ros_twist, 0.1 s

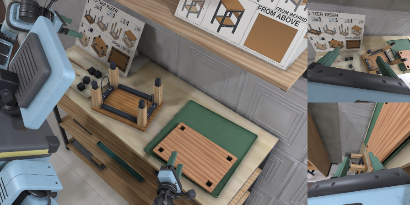R 577 -329 132, 75 65 -12, 17 -37 -91, 58. L 488 342 351, 76 0 -65, -1 -100 -1, 110. Base. Camera 157 -818 1158, 36 56 -74, 85 -53 1

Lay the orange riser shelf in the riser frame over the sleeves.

right_twist: {linear: {x: -0.004, y: -0.007, z: -0.048}, angular: {x: 0.23, y: 0.27, z: -0.43}}
right_gripper: {position: 0.090}
left_twist: {linear: {x: 0.000, y: 0.000, z: 0.000}, angular: {x: 0.00, y: 0.00, z: 0.00}}
left_gripper: {position: 0.110}
cmd_vel: {linear: {x: 0.000, y: 0.000}, angular: {z: 0.00}}
